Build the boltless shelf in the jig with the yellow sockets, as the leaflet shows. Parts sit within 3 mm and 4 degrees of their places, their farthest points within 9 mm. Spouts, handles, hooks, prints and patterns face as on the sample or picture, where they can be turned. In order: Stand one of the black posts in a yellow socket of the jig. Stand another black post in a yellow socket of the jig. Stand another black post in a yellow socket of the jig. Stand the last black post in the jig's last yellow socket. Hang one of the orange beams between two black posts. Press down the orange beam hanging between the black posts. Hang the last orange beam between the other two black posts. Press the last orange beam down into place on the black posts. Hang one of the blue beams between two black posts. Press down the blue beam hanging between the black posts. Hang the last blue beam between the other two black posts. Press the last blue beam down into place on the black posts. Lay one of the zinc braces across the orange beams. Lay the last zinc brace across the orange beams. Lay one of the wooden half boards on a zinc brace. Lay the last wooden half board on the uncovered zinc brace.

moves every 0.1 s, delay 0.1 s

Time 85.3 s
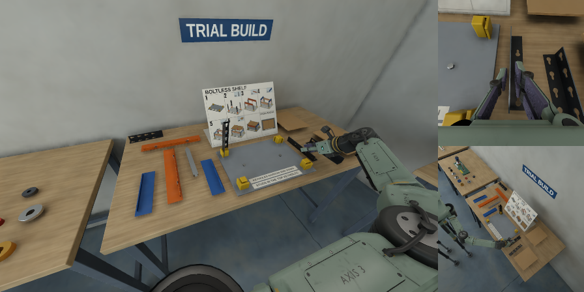C539 R608615394475571566593499536007e577567275 E480539

hold
hold
hold
hold
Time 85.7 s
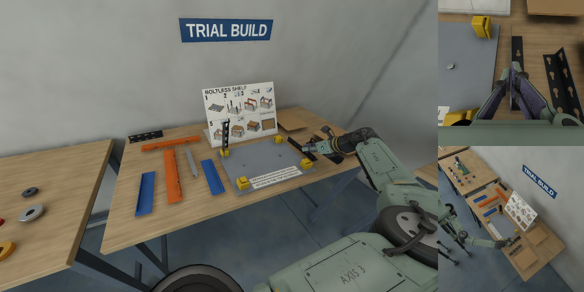C539 R608615394475571566593499536002e577567275 E480539

hold
hold
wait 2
Re501508498
Re502518497
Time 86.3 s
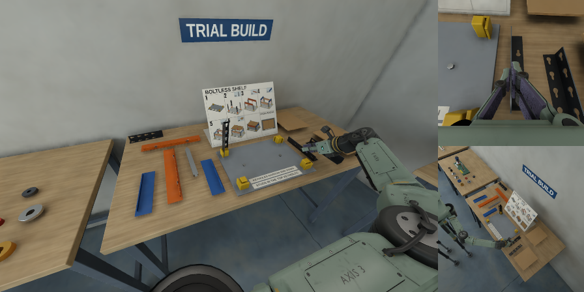C539 R608615394475571566593499536002e577568275 E480539

Re502522498
Re501523499
hold
hold
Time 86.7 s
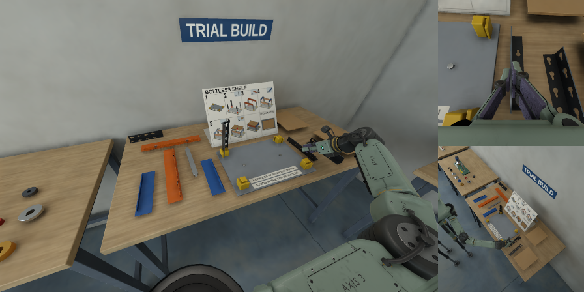C539 R608615394476571566593499536002e578576275 E480539

R500498501
R500495500
R499487500
R500479499
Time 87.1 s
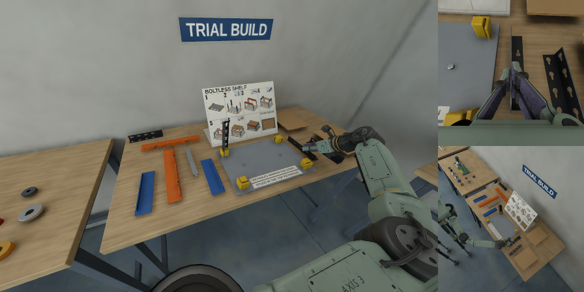C539 R608614394475571566593499536002e578575275 E480539

R499471499500499500500e499511506
R498465499500498499500e498508508
R496465496498495496500
R492463492497490491500
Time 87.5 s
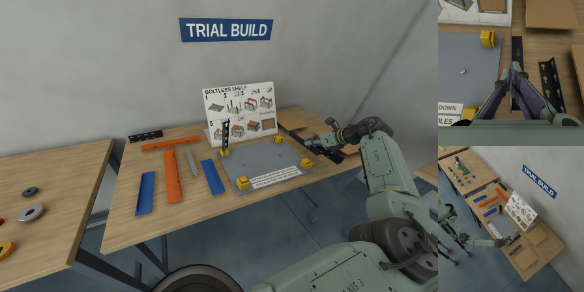C539 R607602393475572565593498538002e577574277 E480539

R488467487495484487500
R486473485493480484500
R484476483492478482500
R484479483492478481500
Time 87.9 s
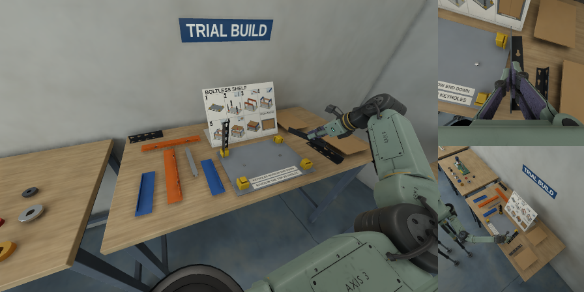C539 R602590388476582553580485559002e575563279 E480539

R486479482492478480500
R488480483492478479500
R489481483492478478500
R490482484492479478500
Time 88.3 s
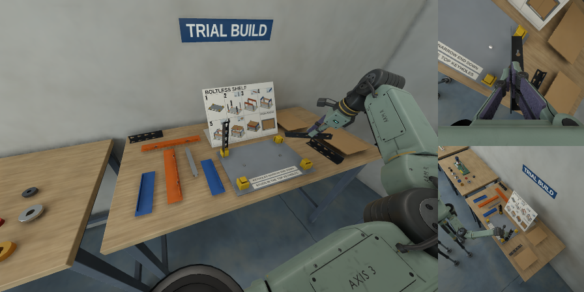C539 R597582382486591539555475579002e574555279 E480539

R492482484492480478500
R494483485492480477500
R496486486492482476500
R496486487493483475500e499490491
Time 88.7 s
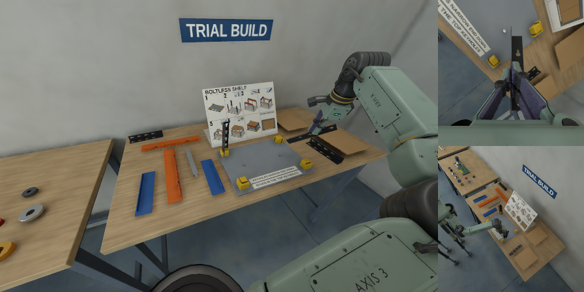C539 R594574374511596525516473595002e571543274 E480539

R498487488493484475500e502499492
R499488489493485475500e502499491
R500489490493486474500e503501490
R500490490494488474500e503500488
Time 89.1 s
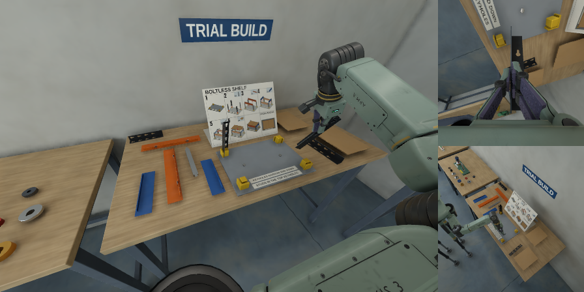C539 R593569369541589521485484598002e572543270 E480539

R500496491496490476500e502498487
R500505493496492480500e503501488
R500514495497495486500e506512494
R500520498499497493500e507516498
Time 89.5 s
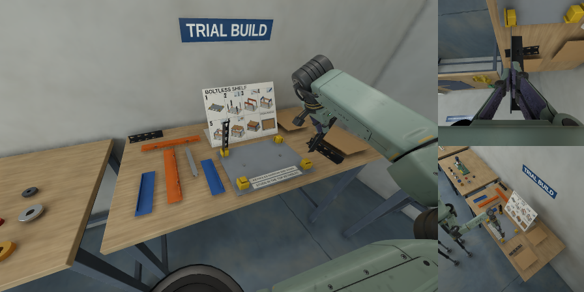C539 R593568366562575523470496595002e573543266 E480539

R500519499500499497500e506515499
R500514499
R500508500
hold
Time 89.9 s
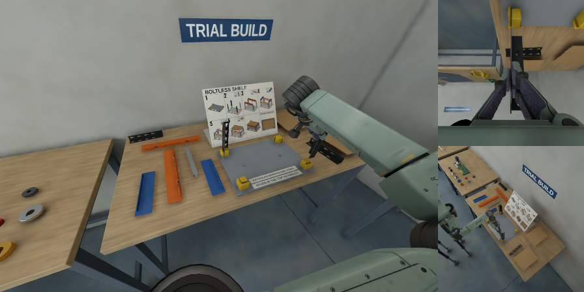C539 R593575366567570524467500594002e575548265 E480539

hold
hold
hold
R500500499
R501504499
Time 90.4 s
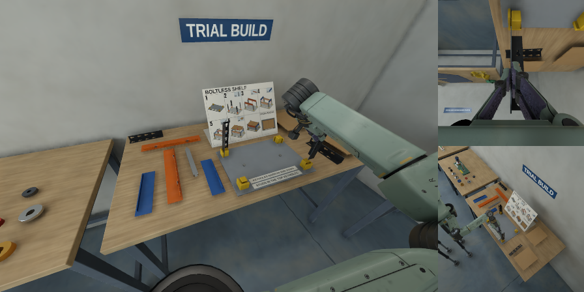C539 R593576366567571523467499595002e575549265 E480539

R501508498500500499500
R502511498
R502512499
R500509500
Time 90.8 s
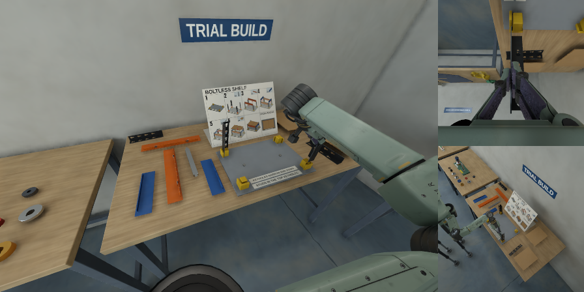C539 R594581365567570523467500595002e576551264 E480539

R497506501
R495502502
R495501502
R496500502
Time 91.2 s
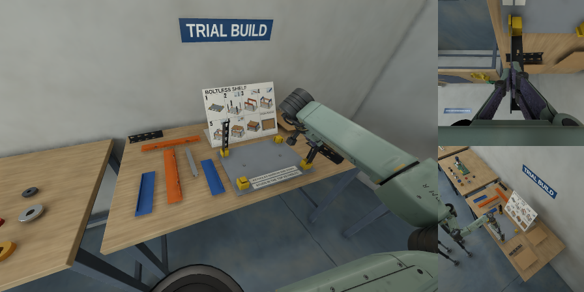C539 R592582366567570523467500595002e576551265 E480539

R497500501
R498502501
R499505500
R501510499
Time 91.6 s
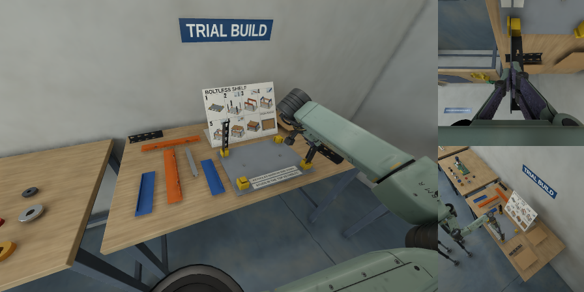C539 R592583366568569523468500595002e576551266 E480539

R502513499
R503514499
R503513499500500500500
R502512499
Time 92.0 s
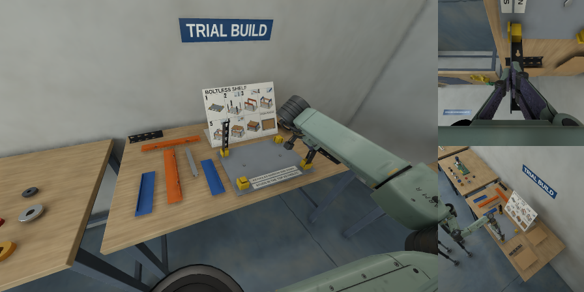C539 R592589366567570523467500594002e577554265 E480539

R501510500
R500506500
hold
hold
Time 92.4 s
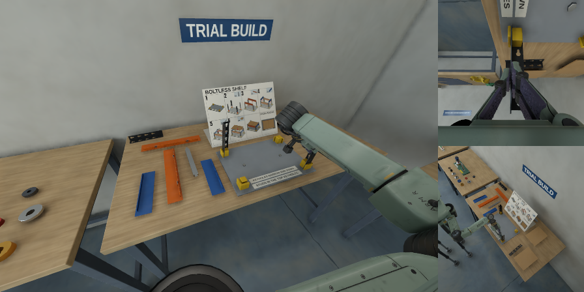C539 R593591366567570524467500594002e577555265 E480539

hold
R500501500499500500520
hold
hold
hold
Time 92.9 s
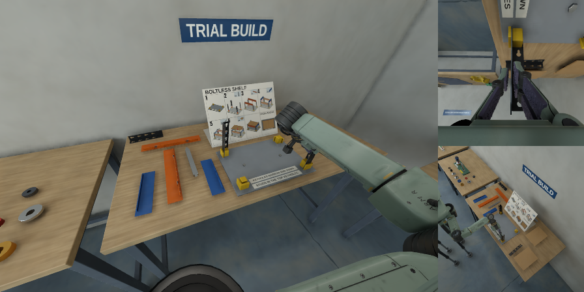C539 R593592366567570523467501594017e577555265 E480539

hold
hold
hold
hold
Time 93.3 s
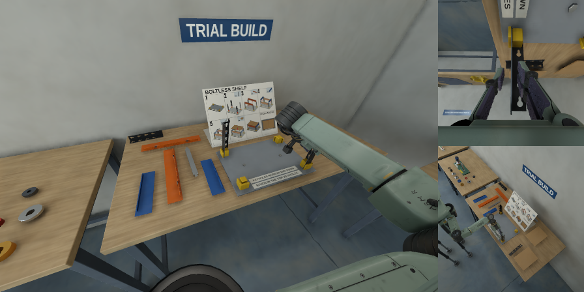C539 R593591366567570523467501594026e577555265 E480539

hold
hold
hold
hold
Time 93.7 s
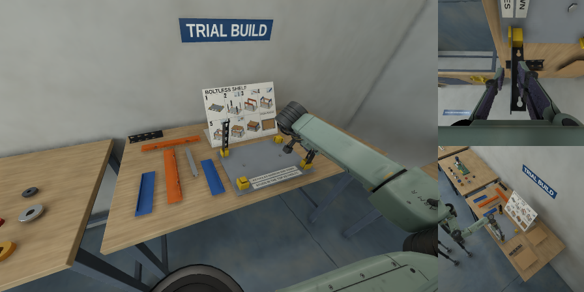C539 R593591366567570523467501594026e577555265 E480539

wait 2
R498496499500500500487
R495491498
R490484496
R487479495
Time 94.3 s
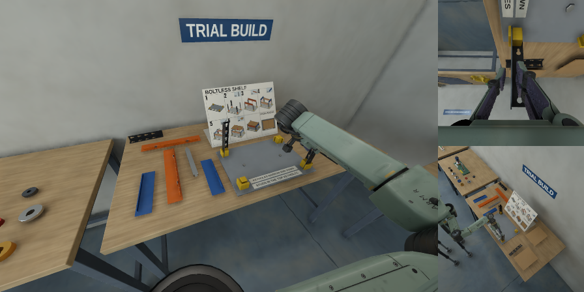C539 R591589365567570523467501594017e577554265 E480539

R485472495e497490500
R485467496500500501500e495487502
R483466498e494484504
R480469500499500501500
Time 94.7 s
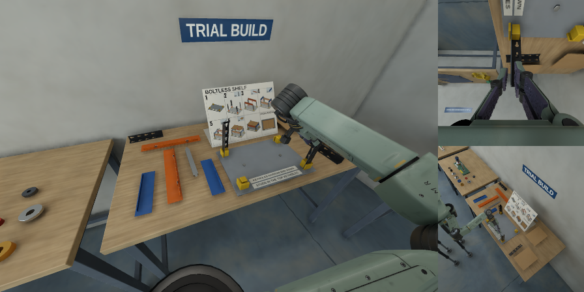C539 R584575363567571523467500594013e575547266 E480539

R471482503499499503500
R461494506498499504500
R453506507498499505500
R449511508497499505500
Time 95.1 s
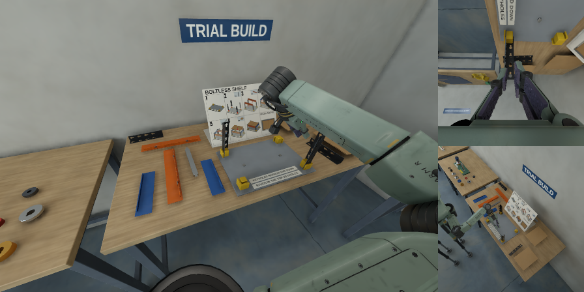C539 R569572365563574523466500594013e571543273 E480539

R448514507497499506500
R447515507497499506500
R445516507497499506500
R445515507497499506500e481492530
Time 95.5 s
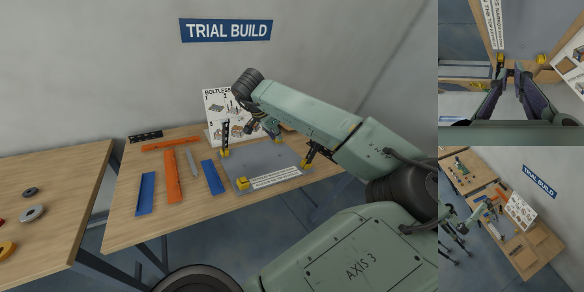C539 R550577368557579521464501593013e568543282 E480539

R445514507496500505500e478490530
R446512507497500505500
R445512508497500504500
R447512507497500503500
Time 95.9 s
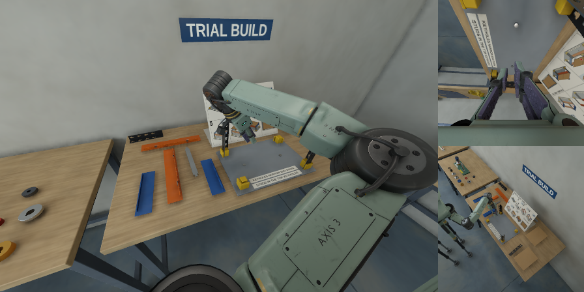C539 R527582371552584517464503593013e560540295 E480539

R445511507498500503500
R445510508498500503500
R446509509
R445509509499501502500
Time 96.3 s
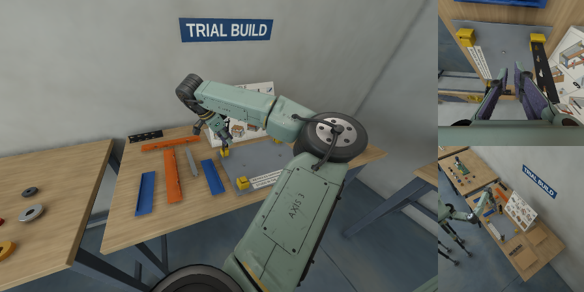C539 R502587375549586514464505593013e544541313 E480539

R445509510
R446508510
R446507511501500501500e456495522
R445506512502500501500e455494518
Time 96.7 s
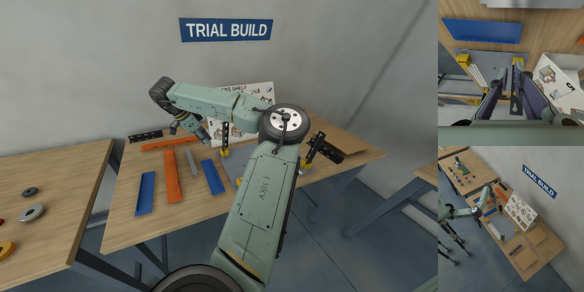C539 R479590379548587513465505594013e527542325 E480539

R446504514504501501500
R446505515504501501500
R447504516504500501500
R447504516505499501500
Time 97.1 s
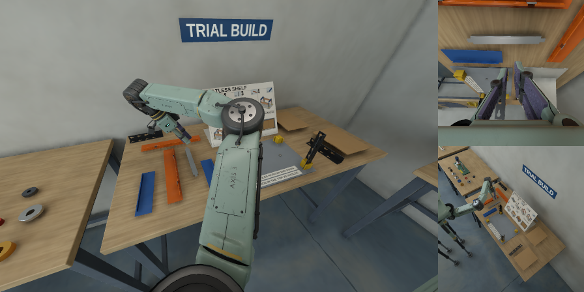C539 R459592385548587515467501594013e512542330 E480539

R448504517506499501500
R448503518507500502500
R448502518507499503500
R447502519508499503500
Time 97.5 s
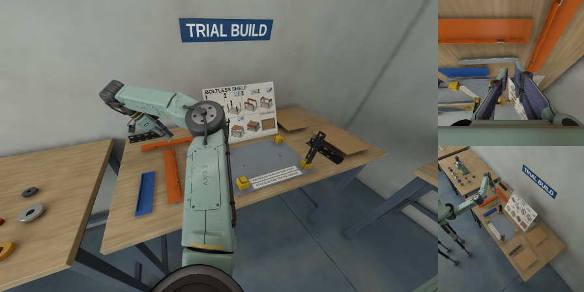C539 R435594393546586523466493594013e486546334 E480539

R447503519508499503500
R448502519507499503500
R452502517506498503500
R456502514505498502500
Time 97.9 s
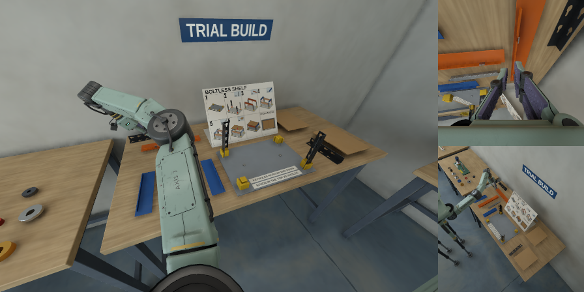C539 R413595400542585531466483593013e462551331 E480539

R468501511504499501500
R478501507503499501500
R490500505
hold
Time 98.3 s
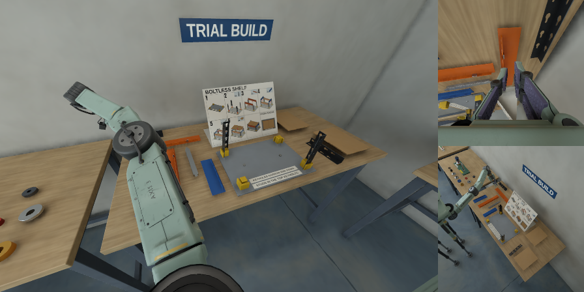C539 R403595403541585534465479592013e448555326 E480539

hold
hold
hold
hold
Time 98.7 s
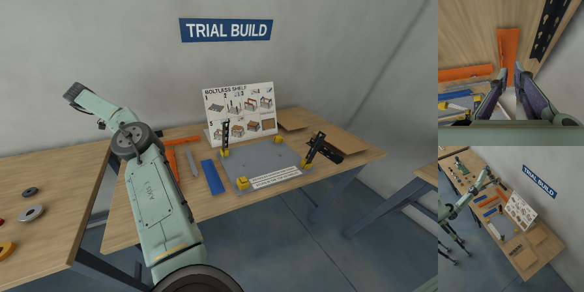C539 R403595403541584535465479591013e448555326 E480539

R500500501
hold
R500500501
hold
hold
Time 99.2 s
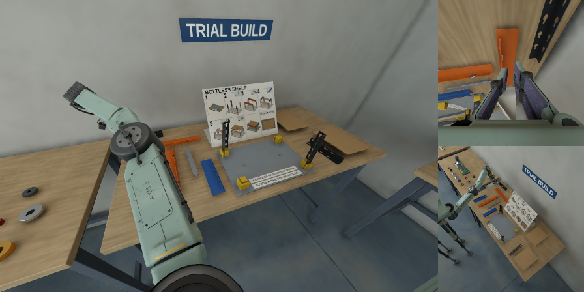C539 R403595404541584535465479591013e448555326 E480539

hold
B504502500
B513509500
B526519500
B537528500
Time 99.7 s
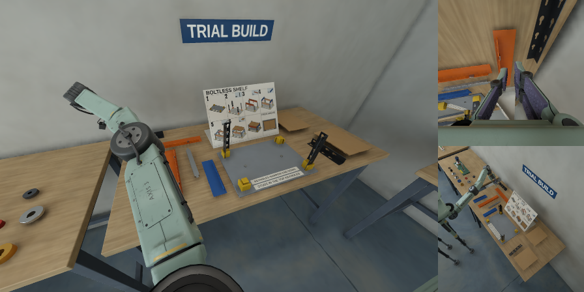C539 R403594404540584535465479591013e449555326 E480539

B543532501
B545533501
B542530500
B533524500
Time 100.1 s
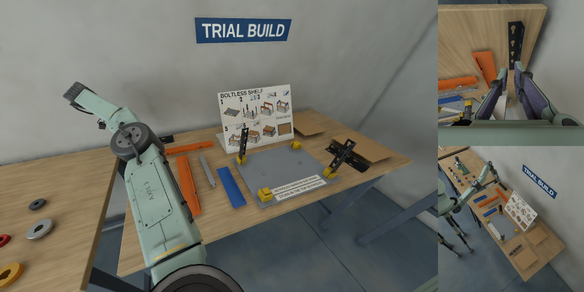C539 R403595404541584535465479591013e450555325 E480539

B520515500
hold
hold
hold
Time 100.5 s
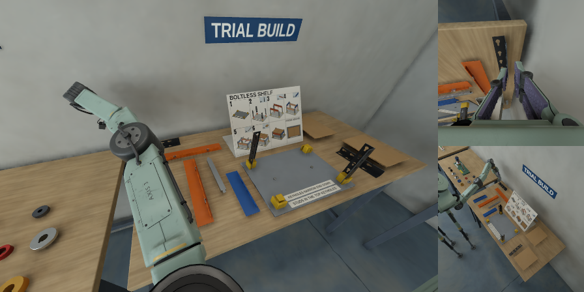C539 R403595404541584535465479591013e448555326 E480539

hold
hold
hold
hold
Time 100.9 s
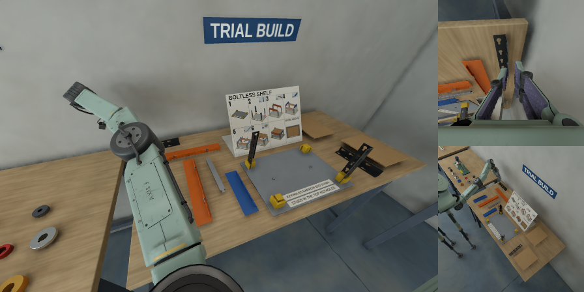C539 R403595404541584535465479591013e448555326 E480539

hold
R501505501
R502510501
R503515502
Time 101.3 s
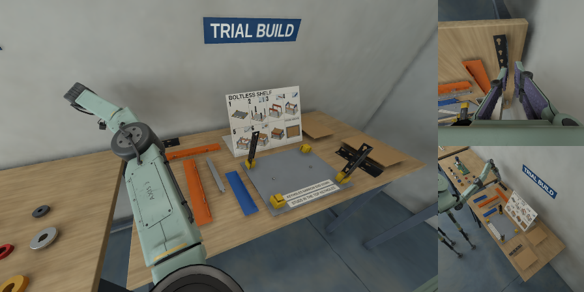C539 R403596404541584535465479591013e448555326 E480539

R503517502
R502515502
R502512501
R501507501
